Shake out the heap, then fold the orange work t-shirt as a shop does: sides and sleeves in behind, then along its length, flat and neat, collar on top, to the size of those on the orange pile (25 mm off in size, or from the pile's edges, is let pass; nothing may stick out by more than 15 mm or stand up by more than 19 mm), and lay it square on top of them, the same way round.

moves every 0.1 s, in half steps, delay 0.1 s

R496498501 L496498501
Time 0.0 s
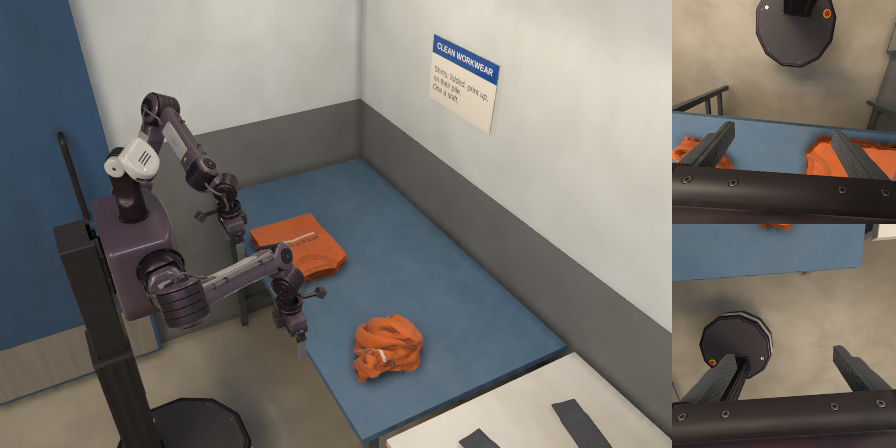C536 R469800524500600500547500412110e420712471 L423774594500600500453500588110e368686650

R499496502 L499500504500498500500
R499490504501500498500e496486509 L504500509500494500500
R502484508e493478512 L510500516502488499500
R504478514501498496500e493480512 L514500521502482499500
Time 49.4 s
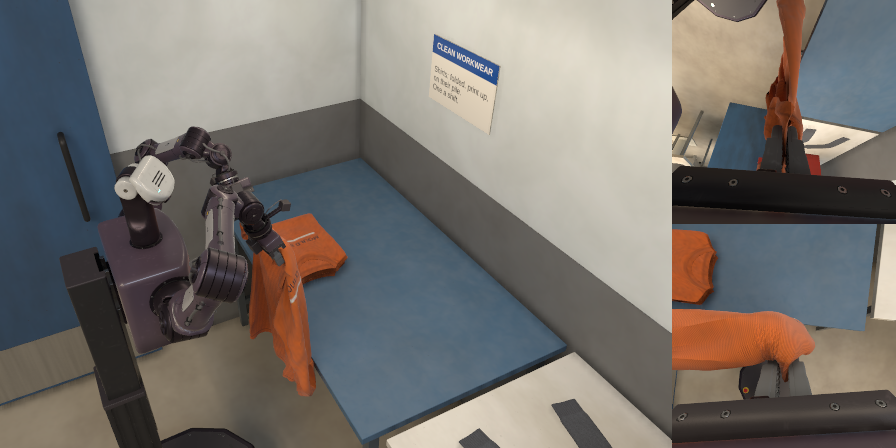C536 R461753552527594521562500422009e444686461 L433758601536582455578500562004e349734665

R497538497e501540502 L498538499e502540499
R497538497e501540502 L499538498e502540499
R498536499e501540502 L499538498e502540499
R499536498e501540502 L498536499e504540501
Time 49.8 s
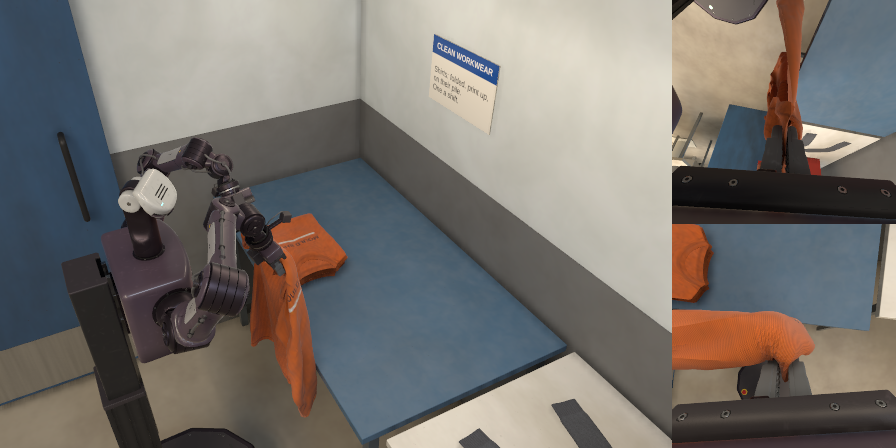C536 R461762552527594521562500422009e444695461 L433767601536582455578500562004e349743665

R499530498e498538501 L497530497e506536500
R498520499e498530501 L497520497e506528500
R497510497e501518502 L498510499
Re502506501
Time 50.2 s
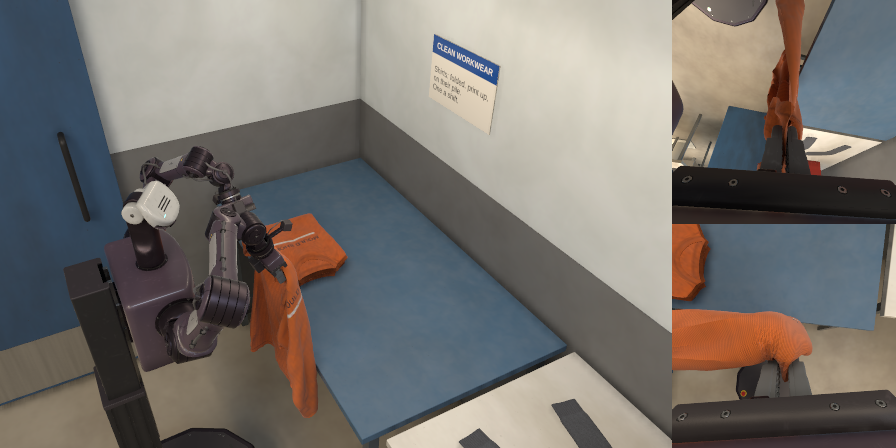C536 R461768552527594521562500422009e443703461 L433773601536582455578500562004e350750665

L499500496
hold
hold
R499500498
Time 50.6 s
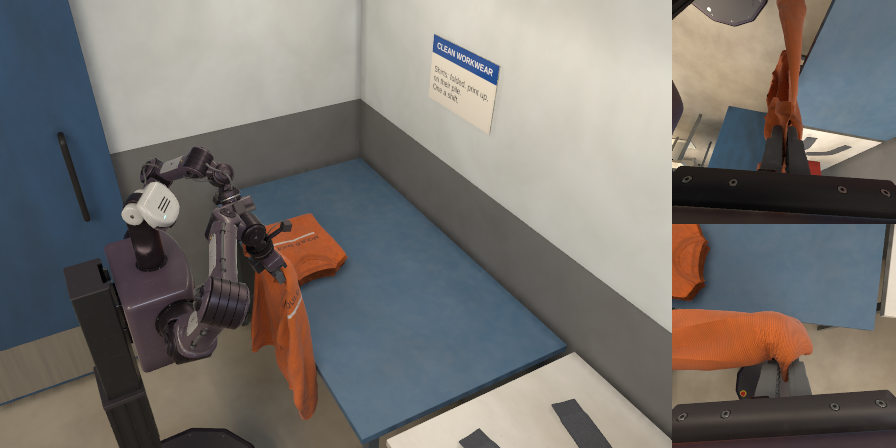C536 R461768552527594521562500422009e444703461 L433773601536582455578500562004e350751665

hold
hold
hold
hold
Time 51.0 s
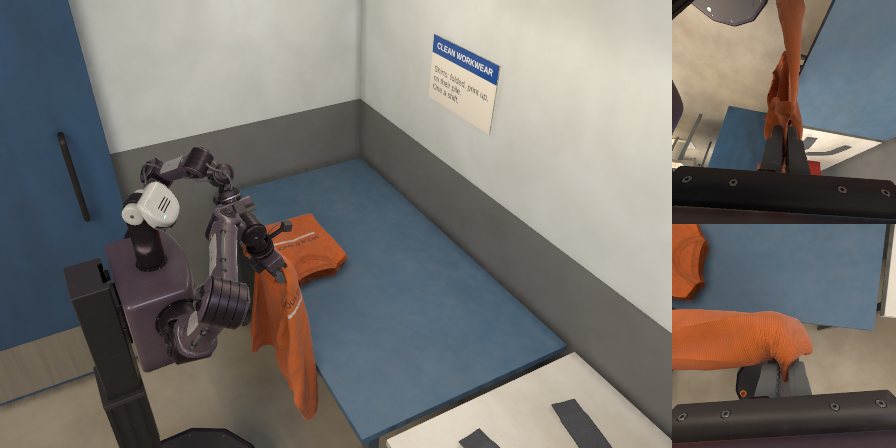C536 R461768552527594521562500422009e444703461 L433773601536582455578500562004e350751665

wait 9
R499512498500498500500e516506504 L500510500
R502526501500496500500e527510507 L502524501502500501500e496500499
R507542504499494502500e530512511 L507540504e496498499
R509554504499494502500e530514513 L512552505505500503500e500506500
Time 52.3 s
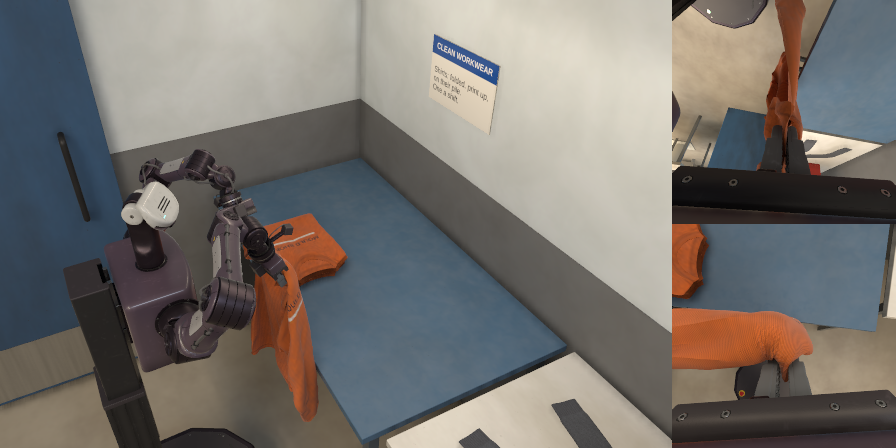C536 R462772553526594521564500423009e446705462 L433777602535582456578500562004e350751665

R512566505499492502500e539520517 L512564507505500503500e507512502
R514574505499492502500e553528521 L512570507505502503500e509516504
R514580505499492502500e558534526 L513574509505502505500e513516503
R512578507499490502500e557540529 L515574509505500505500e516514504
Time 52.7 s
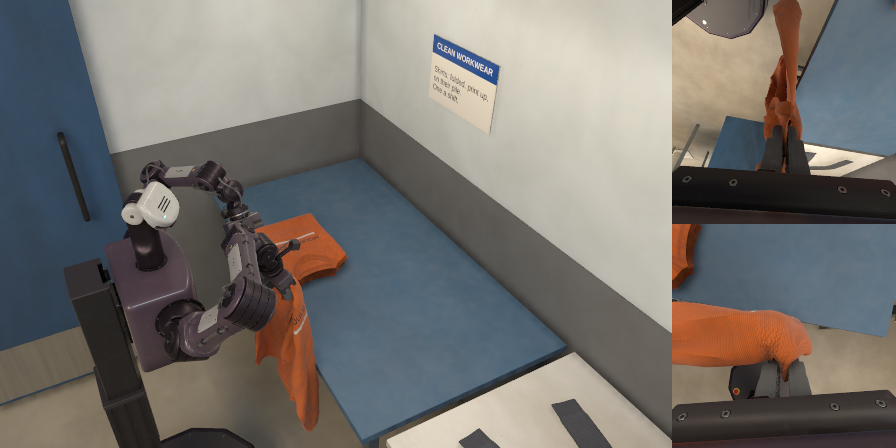C536 R464786554523595520567500426009e455709465 L436789603533584458579500562004e350754665

R512578505497490503500e549538529 L515572509507500502500
R514578505499490502500e546542527 L513572509507500502500
R517574508500492500500e548548527 L515570511505500503500
R524572512502494499500 L522568513505500505500
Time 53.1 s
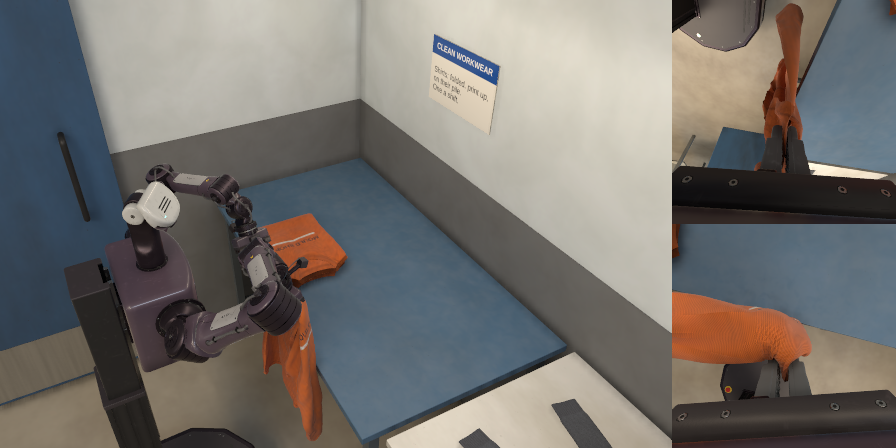C536 R468806556519596520573500432008e467717471 L440808606530587462579500561004e353757666

R536566520507496494500 L534564518507500504500
R543560524512498491500 L543558522507500502500
R546558525513500488500 L543556524505500503500
R548556527513500488500 L543556524505500503500
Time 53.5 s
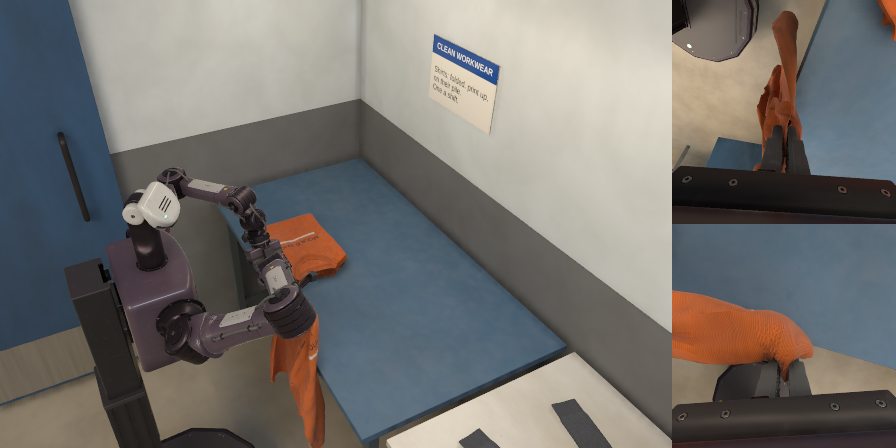C536 R477821561523594525574500433008e474726476 L449823611527590465579500561004e362760666

R551556528513498488500 L546556525507500502500
R550556526515500488500e524548512 L546556525507500504500
R548556527515500488500e522548513 L543556524507500504500
R548554527513500488500e520546513 L543554524505500503500
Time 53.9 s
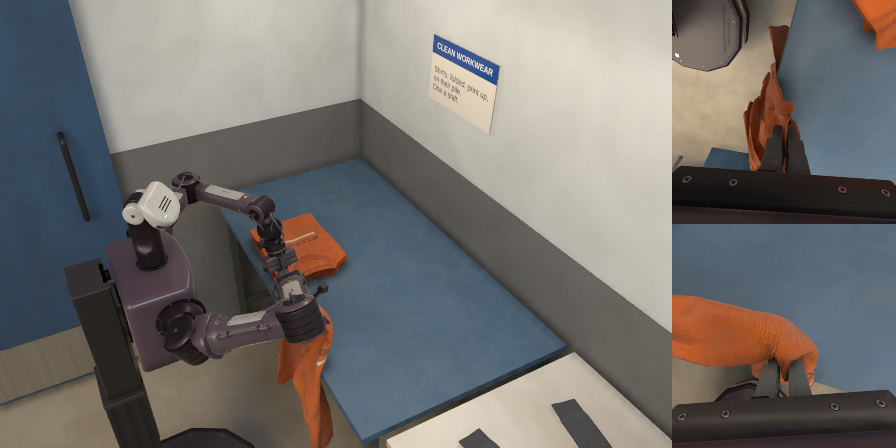C536 R488835568530589534574500433008e479734480 L459836617523592469579500561004e372764665

R543548524512500489500e515538519 L539550523505500503500
R539542521512500489500e508518525 L534542520504500501500
R529530517510498491500e504504524 L524530514504500501500
R519516510507498496500e501500520 L515520509
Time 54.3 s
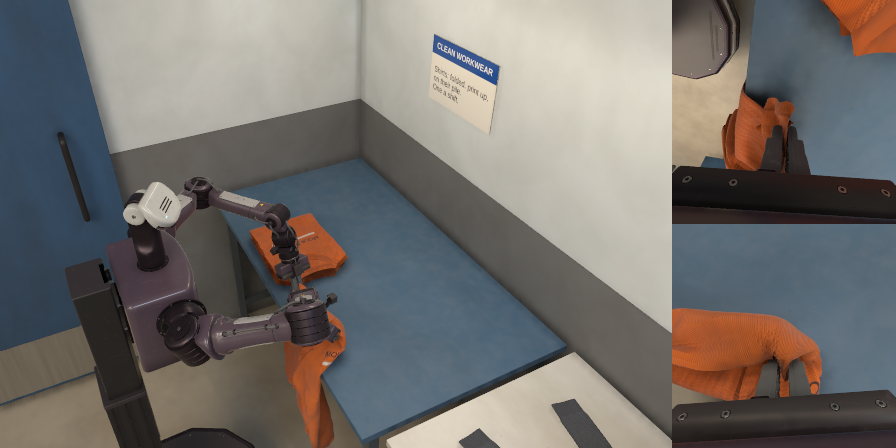C536 R498846573537583541574499433008e482741484 L468847622521594472579500561004e382767662

R507506504503500497500 L507510502
R502500499
R498498501502500499500
hold
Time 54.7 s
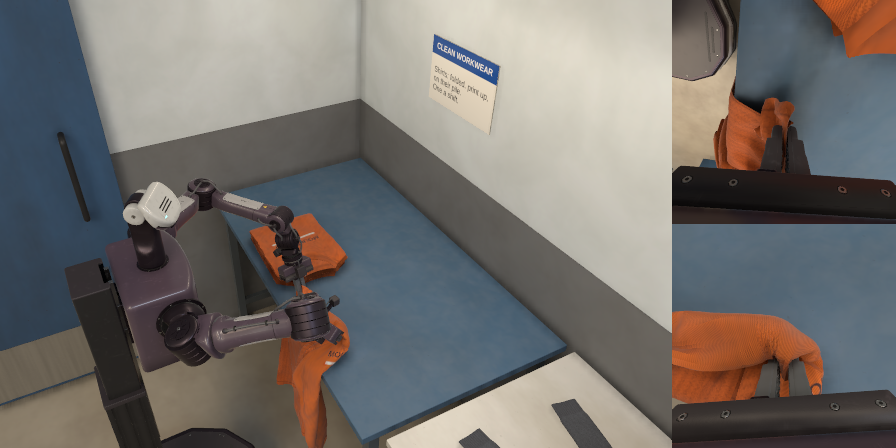C536 R499848574539582542575500433008e483741487 L469849623521594473579500561004e385768661

hold
hold
R501498498 L499498498
R501500498
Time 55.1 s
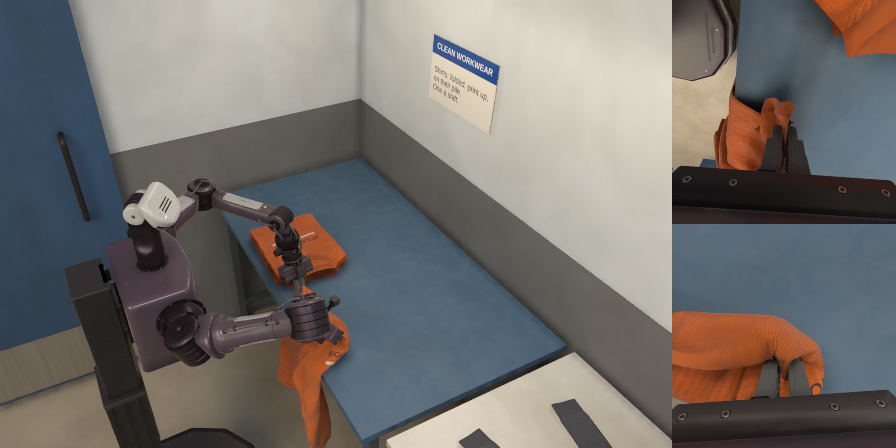C536 R499848574538582543575500433008e483741487 L469849623521594473579500561004e385768661

L499498498
L499498498
hold
hold
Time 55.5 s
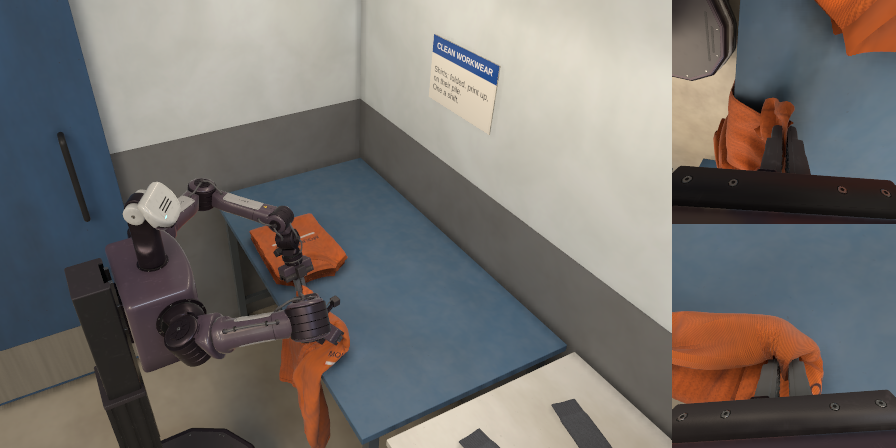C536 R500848574538582543575500433008e483741487 L470849622521594473579500561004e385768661

hold
B501500500
B504499500
R500498500 B511498500
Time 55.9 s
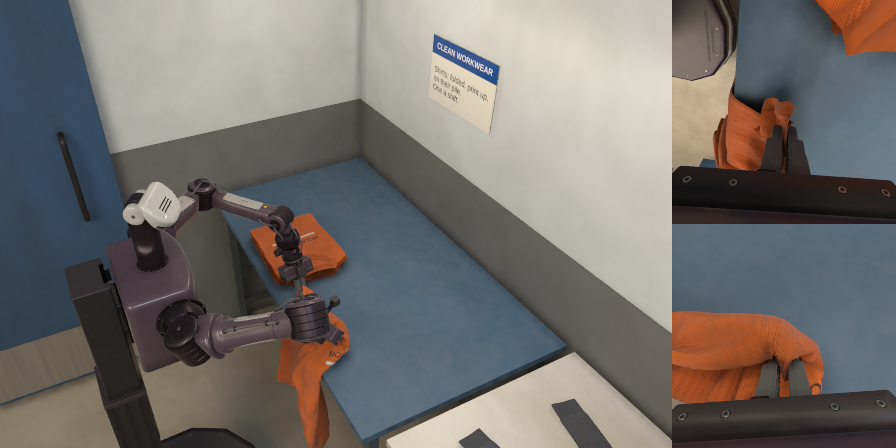C536 R500848574538582543575500433008e483741487 L470849623521594473579500561004e385768661

B518496500
B524495500
B530494501
B535493501
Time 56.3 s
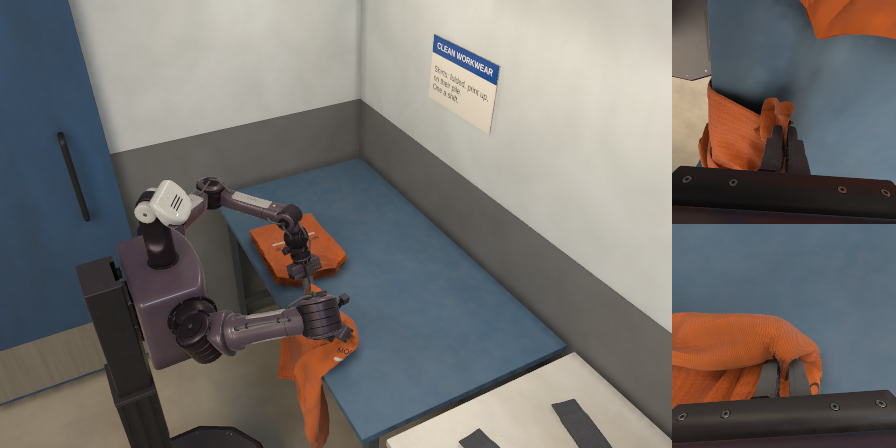C536 R509848577538582543575500433008e490741489 L478849625521594473579500561004e392768663

B539492501
B543491500
B546491500
B547490501
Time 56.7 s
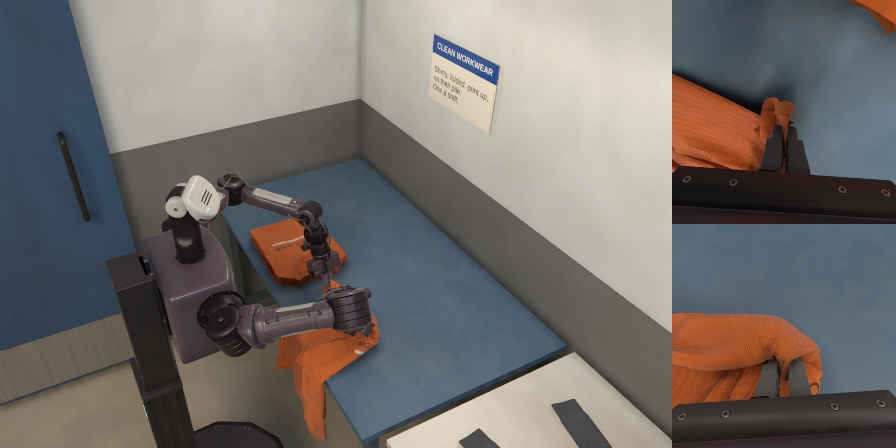C536 R526848582538582543575500433008e507741494 L496849631521594473579500562004e409768669

B548490501
B547490501
B546491501
B544491501
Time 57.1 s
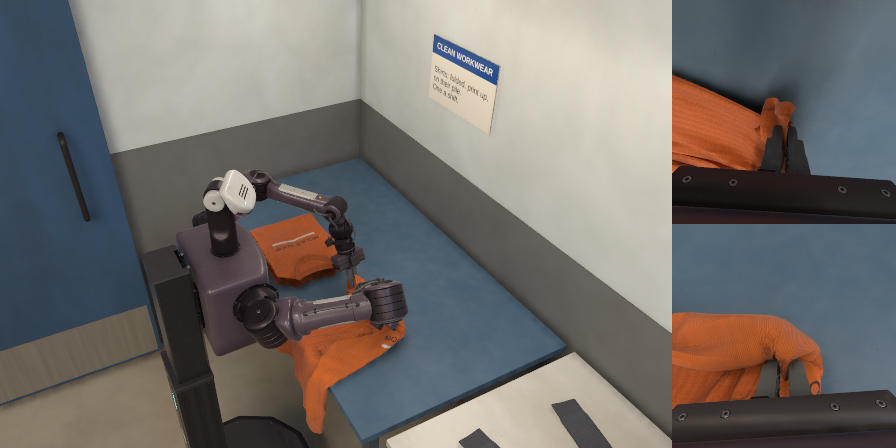C536 R547848589538582543575500434008e528741501 L517849637521594473579500562004e429768675

B541492500
B537493500
B532494500
B526494501
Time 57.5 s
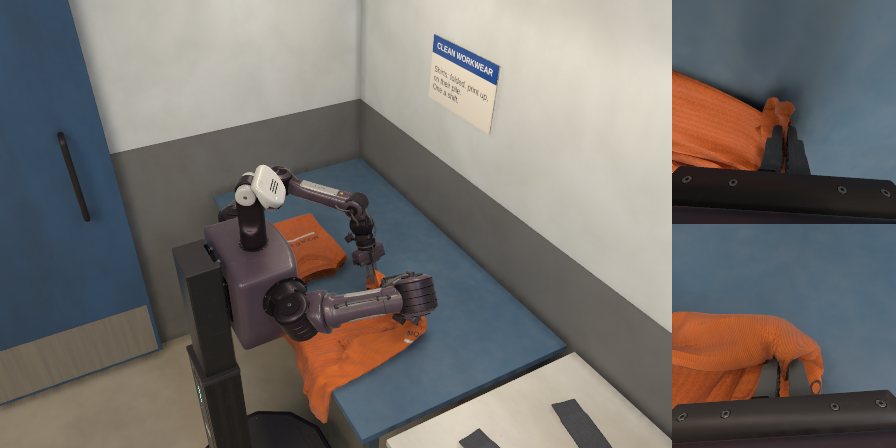C536 R564848594538582543575500434008e546741507 L534849643521594473579500562004e447768681

B520496501
B514497500
B507499500
hold
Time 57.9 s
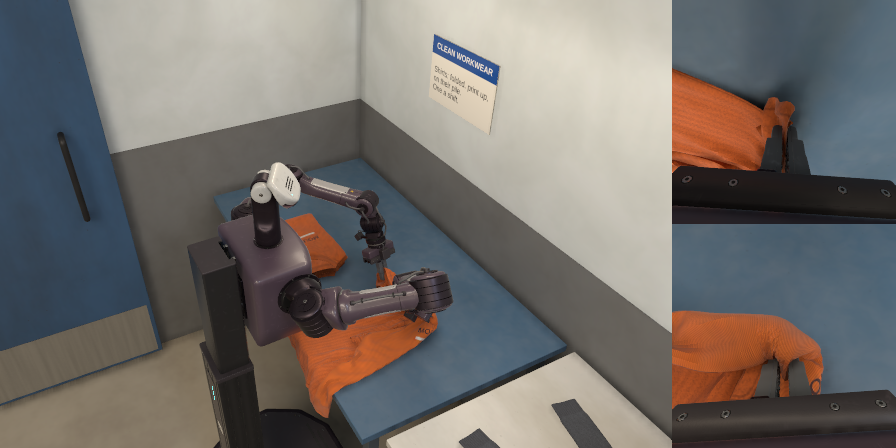C536 R572848597538582543575500434008e555741509 L541849645521594473578500562004e455768684

hold
hold
hold
hold
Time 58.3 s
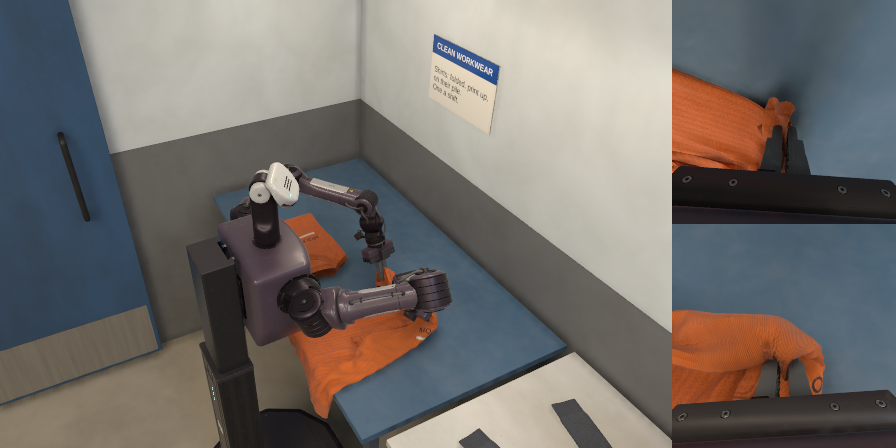C536 R571848597538582543575500434008e555741510 L541849646522594473578500562004e456768684

hold
hold
hold
hold
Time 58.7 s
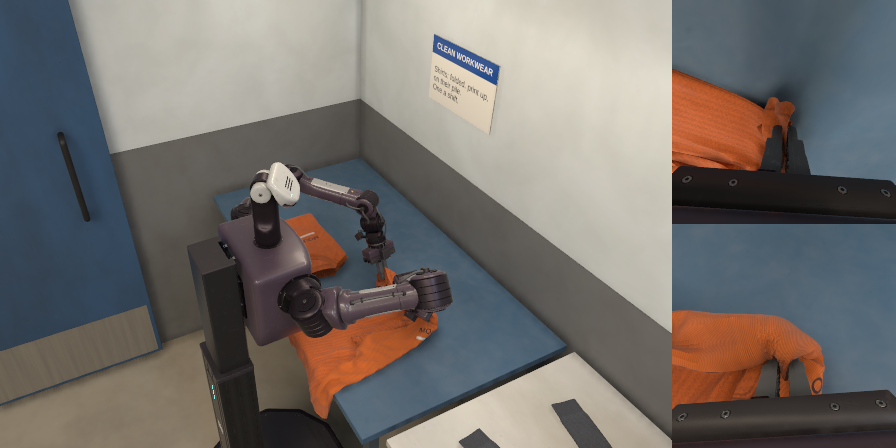C536 R572848597538582543575500434008e555741510 L541849645521594473578500562004e456768684

hold
hold
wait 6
R499500496 L498510499
L498520499
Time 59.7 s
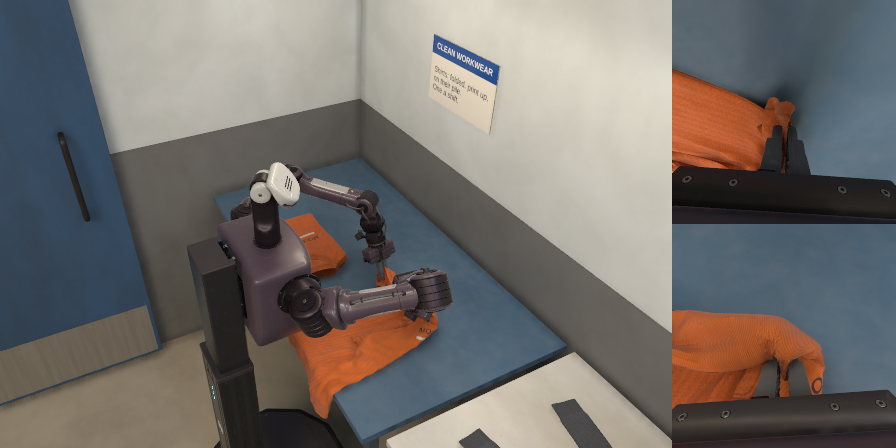C536 R572848597538582543575500434008e555741510 L541849646522594473578500562004e456768684

R498500499 L498514499
hold
hold
hold
hold
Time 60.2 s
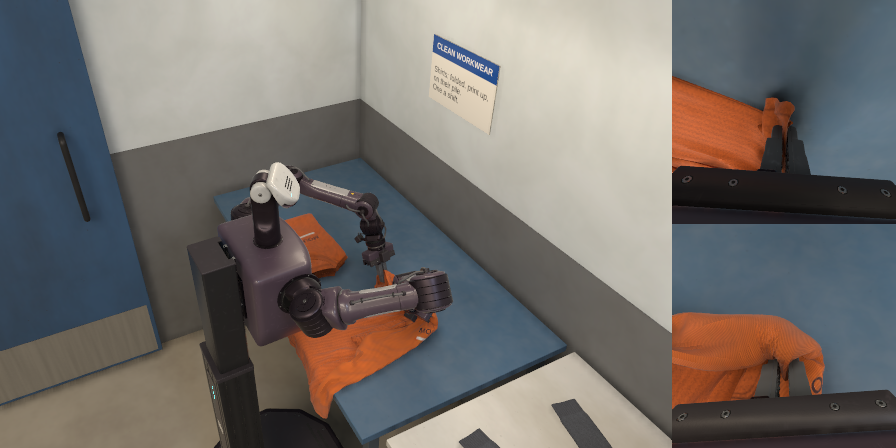C536 R572848597538582543575500434008e555741510 L541852645522594473578500562004e456769683

hold
hold
R497498497
hold
R499498498
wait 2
R498498499500500500536
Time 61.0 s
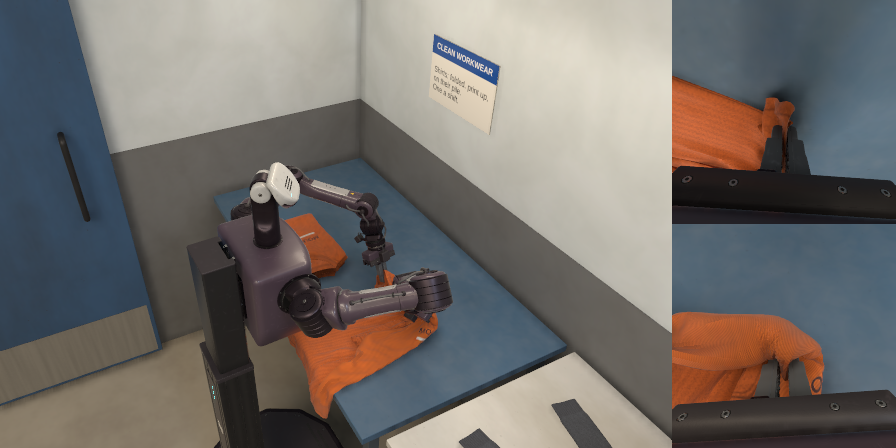C536 R572848597538582543575500434008e555741510 L541852646522594473578500562004e456769683

hold
hold
hold
hold
hold
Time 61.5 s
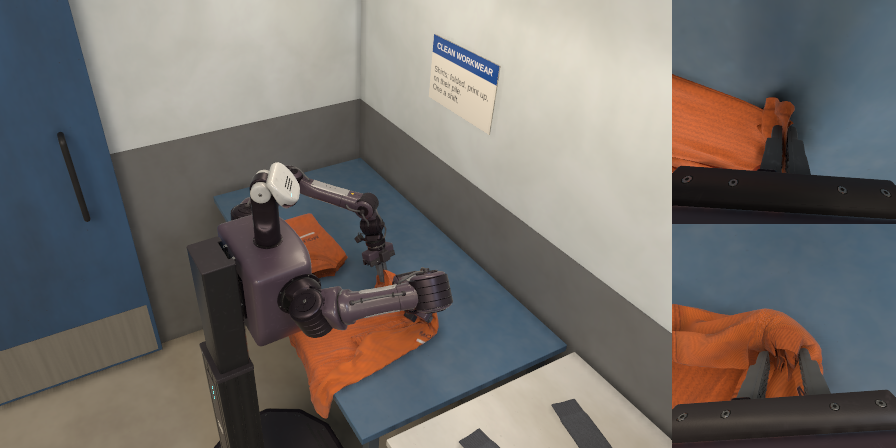C536 R572848597538582543575500434040e555741510 L541852645522594473578500562004e456769683

hold
hold
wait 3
R494490493497500503500
R490478486493500506500
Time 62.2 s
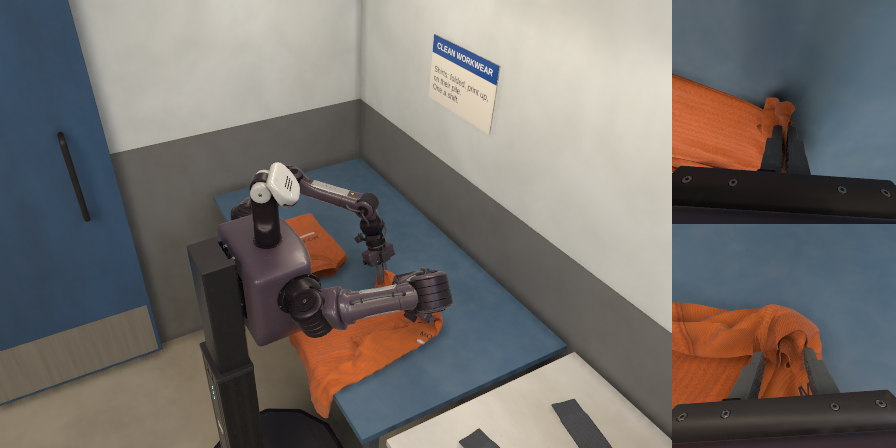C536 R572848597538582543575500434044e555741509 L541852645522594473578500562004e456769683

R484464477492502508500
R478454471488502511500 L498500499
R476444463485500512500
R476438455485500514500
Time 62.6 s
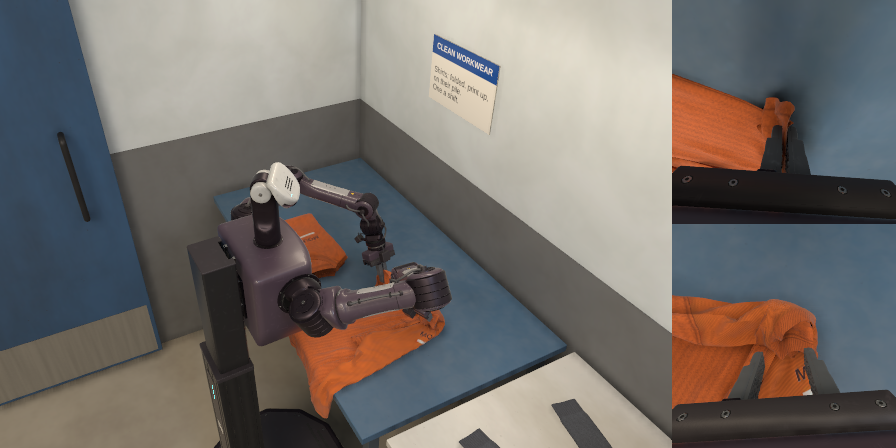C536 R569841592533587537575500433044e553735506 L541852645522594473578500562004e456769683

R477438450483502515500
R479436450483500515500
R479436452483500515500
R481438451483500515500
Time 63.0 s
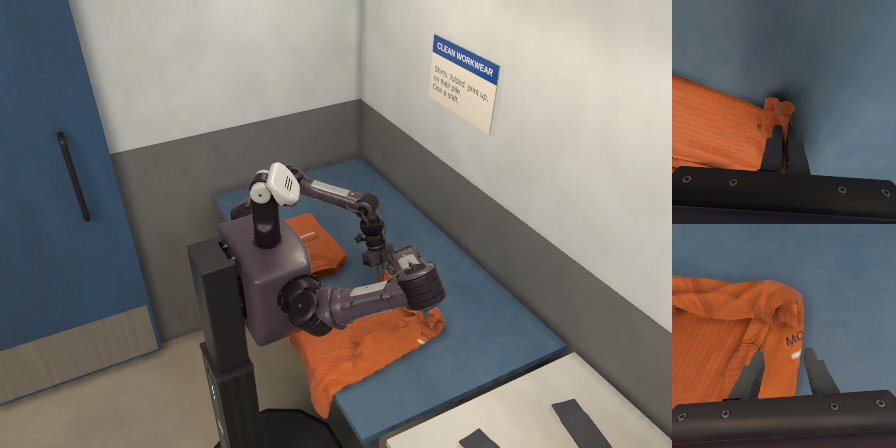C536 R564827582523594527575500433044e547727497 L541852645522594473578500562004e456769683

R480442456485500512500
R482450461487500512500
R486462471490500509500
R493474479493500506500
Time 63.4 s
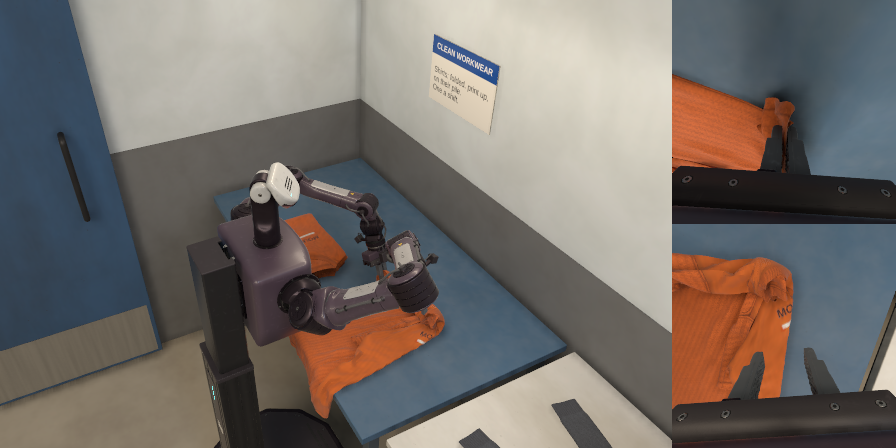C536 R560815572514598516575500433044e541721491 L541852645522594473578500562004e456770683

R495486489
hold
R498498499498500501500
hold
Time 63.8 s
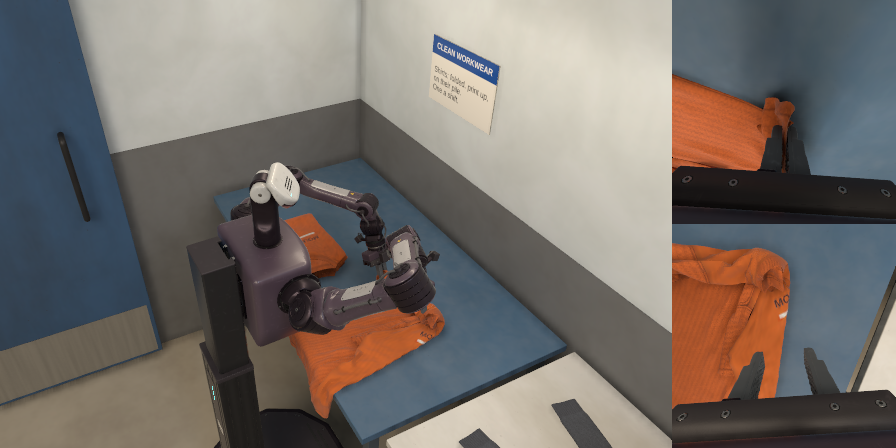C536 R559811570511598513574500433044e540720490 L541852645521594473578500562004e456770683

hold
hold
R499500498
R502498493500502500500
R508494490501504498500
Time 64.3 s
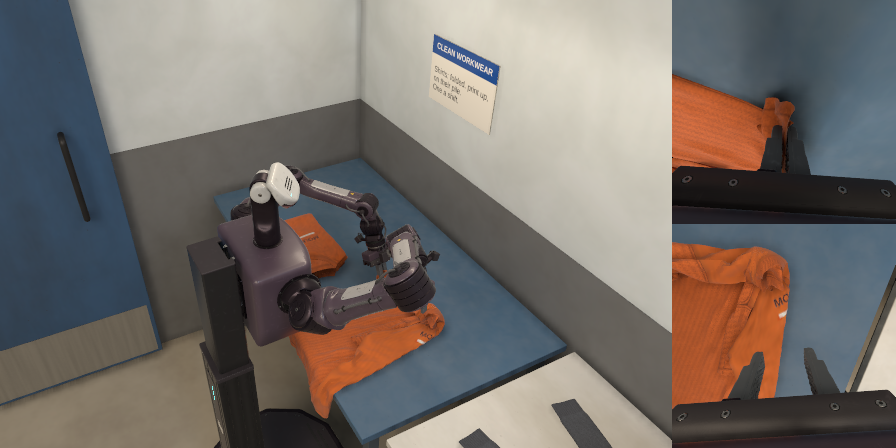C536 R559811570511599512574500433044e540720490 L541852645522594473578500562004e456769683

R512492484501506498500
R515490478499506498500e491494490
R520488474499508496500e487490489
R523486469501510496500e485494483
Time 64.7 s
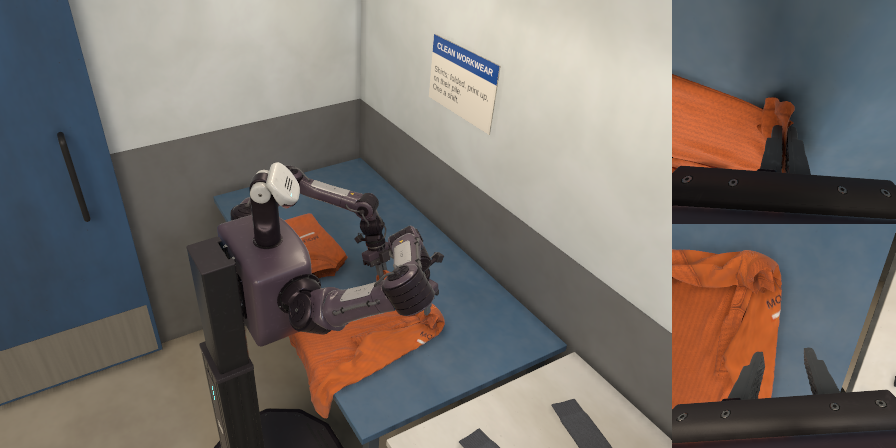C536 R562810566513598512572499430044e538719487 L541852645522594473578500562004e456769683

R524486465501512496500e484496479
R527484460501514496500e482496478
R528482456501516496500e481498474
R527482452503516495500e478498471
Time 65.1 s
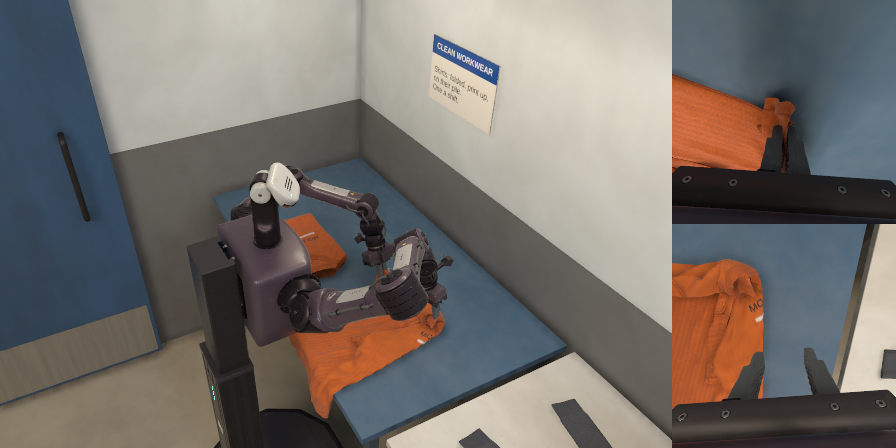C536 R568807559517598512565498424044e534718482 L541852645521594473578500562004e456770683

R526482448503516495500e475500467
R525482446503518495500e475504467
R523484444505520497500e474508465
R520486443506518498500e472508464
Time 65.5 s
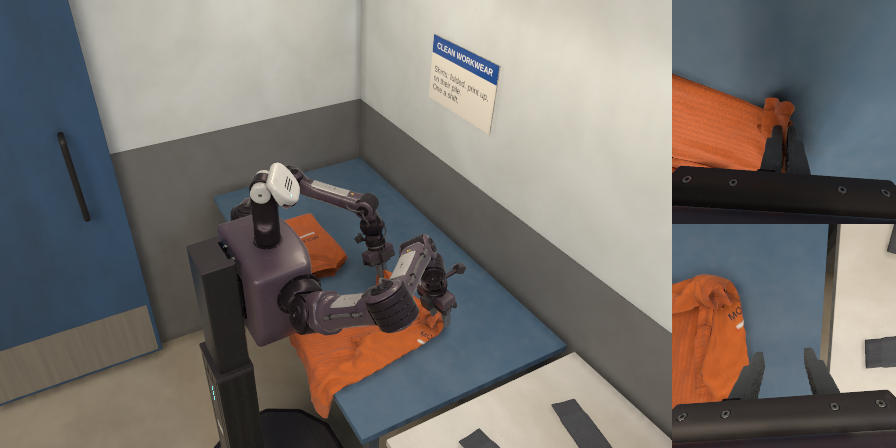C536 R574803548522597512555498416044e528719473 L541852645521594473578500562004e456770683

R516490444508518498500e472514464
R511492446508520500500e473520461
R505496449509518502500e474522463 L498498501
R502500454511516503500e476528465
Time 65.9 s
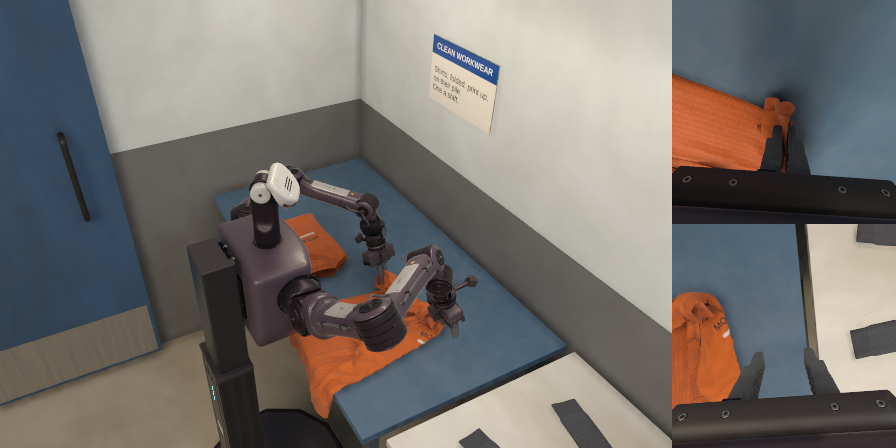C536 R578801535524596514542503409044e521723463 L541852645522594473578500562004e456770683

R500506461511516503500e479532466
R496510468514514505500e482536470
R492514475514512507500
R490516484514508507500
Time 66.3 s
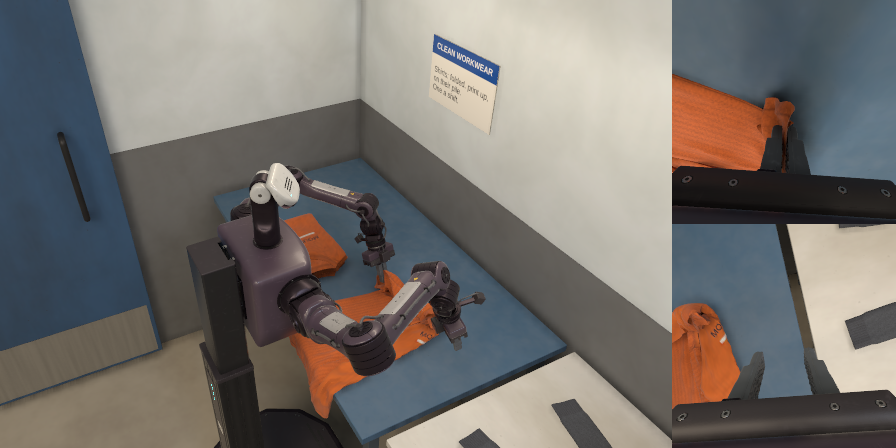C536 R579803527523595521531514406044e515732455 L541852645521594473578500562004e456770683

R486520493514506507500e494548477
R482522503515504509500e501554481
R481522513515500509500e509556487
R479522524515498509500e514556492
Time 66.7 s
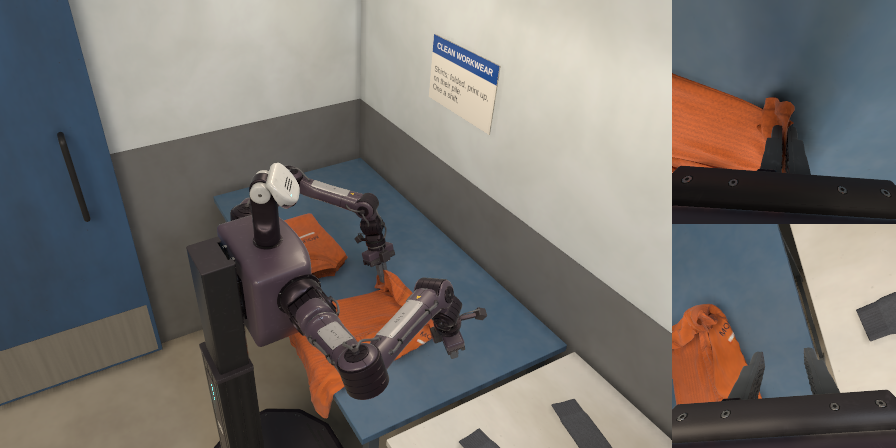C536 R577807525518593531525526407044e513742449 L541852645522594473578500562004e456769683

R478522533513494509500e522558496
R475520540513492509500e525558500
R474518544511490510500e531550506
R473514548510486508500e534542512
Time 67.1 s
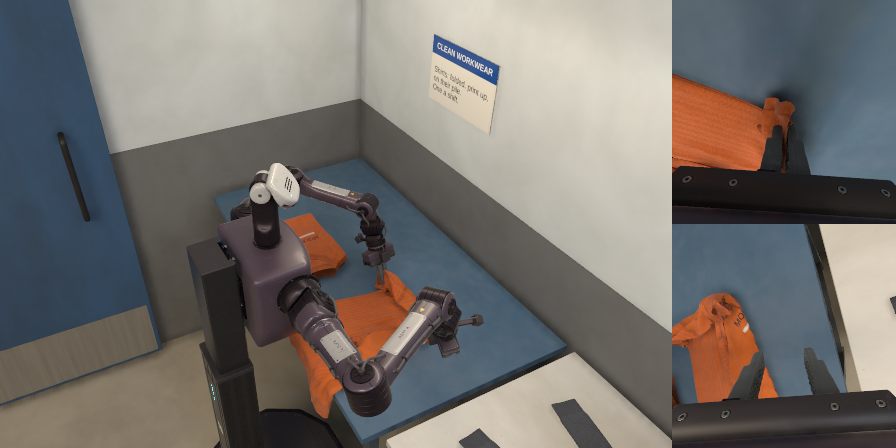C536 R573812532510590542526538411044e516754447 L541852645521594473578500562004e456770683

R472514551508484506500e539540517
R472510553505482503500
R472506553503482503500
R471504549501482502500e542520528 Le504500501
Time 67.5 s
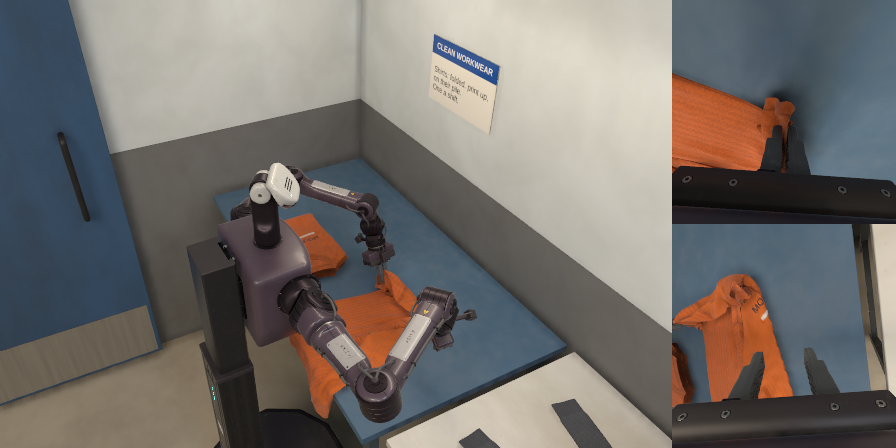C536 R567816543501588547534544417044e523761451 L541852645521594473578500562004e456769683

R472504544500480500500e541508529 Le504500501
R473502540498480499500e541500531 Le504500501
R474500536493480498500e540498535
R478498528493480496500e537492532
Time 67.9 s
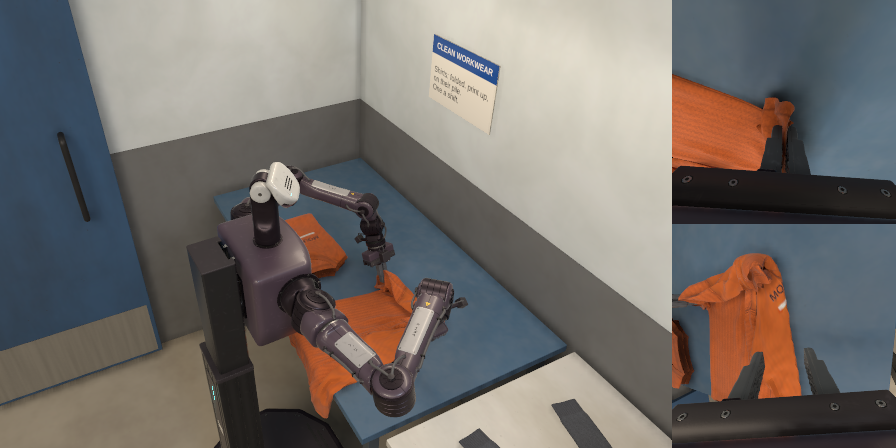C536 R562817552493588547544545422044e531764456 L541852645521594473578500562004e456769683

R481500523493482496500e531482531
R484500519490484494500e530476529
R487500512488484493500e529474532
R491498506486486493500e526470530
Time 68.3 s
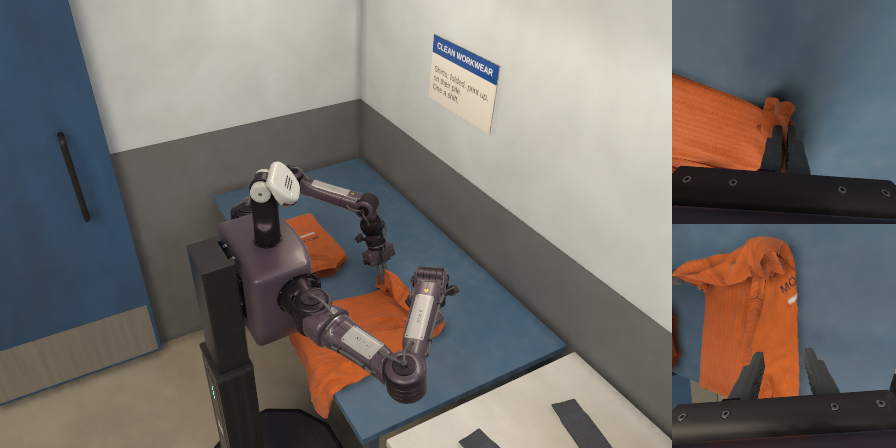C536 R558817559490591539558537428044e538760463 L541852645522594473578500562004e456769683

R494496502486488493500e523466531
R497498497487490491500e515466525
R500498494487490491500
R504496491487492491500e510466524
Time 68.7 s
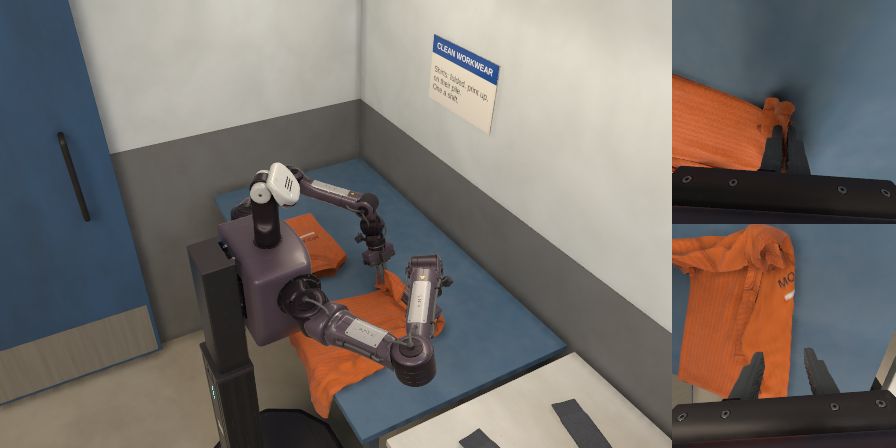C536 R557817559492596528567526430044e542753468 L541852646522594473578500562004e456769683

R505494488487494491500e507464521
R507492486487494491500e505466519
R506494484487494491500e503466518
R509494485490496492500e500468516
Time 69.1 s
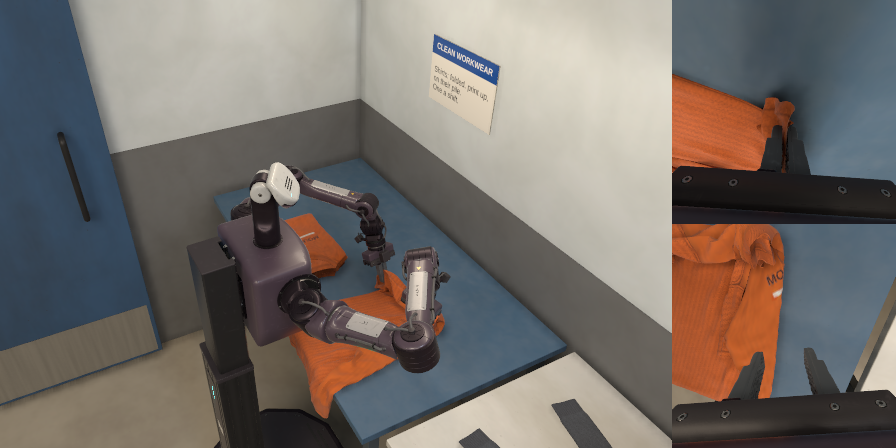C536 R558816557497598518572515432044e543746472 L541852646521594473578500562004e456769683

R507494486490498494500e502474514
R507492486490500494500e504482514
R507492486492500494500e499478513
R505494488495498495500
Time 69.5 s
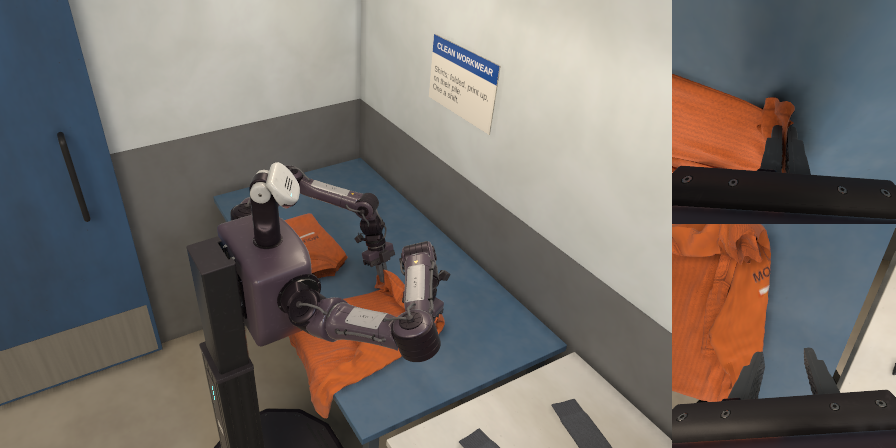C536 R561815553502599511574505433044e543741474 L541852645522594473578500562004e456769683

R504496491495498495500
R502496493
R499496496498500499500
R499498498
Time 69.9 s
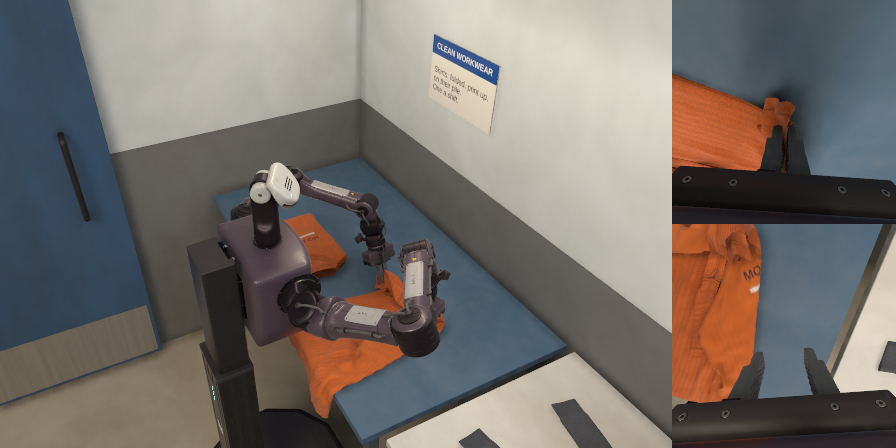C536 R562814551505600507575501433044e542738475 L541852645522594473578500562004e456769683

Re502494506
hold
hold
hold
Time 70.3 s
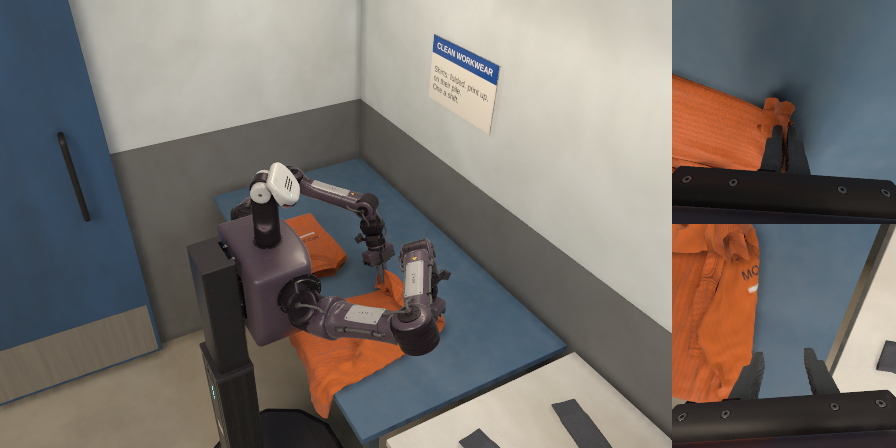C536 R562814551506600506575500433044e542738475 L541852645521594473578500562004e456769683

hold
R494504510500502500500e505492513
R493512522500504500497e510486524
R493520535500504500500e516484537
R491528546500506500500
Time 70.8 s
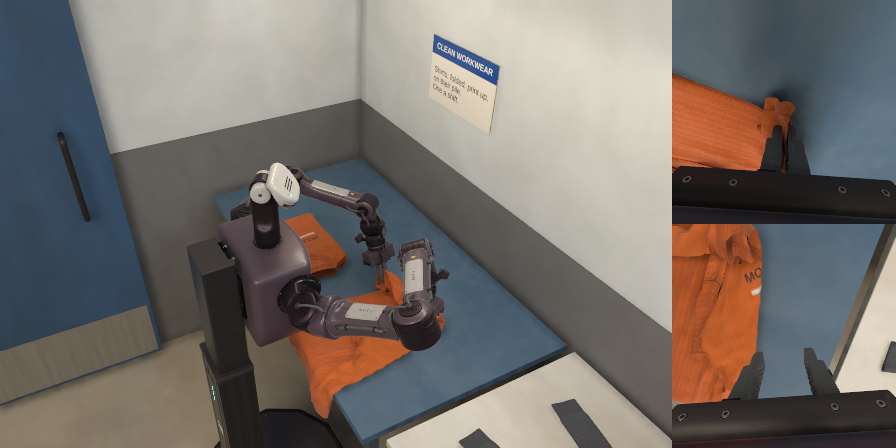C536 R562816554506600506573500432044e543736478 L541852645522594473578500562004e456769683

R487534555502508499500
R486538564502508499500
R488538565501508498500
R488540563500508500500
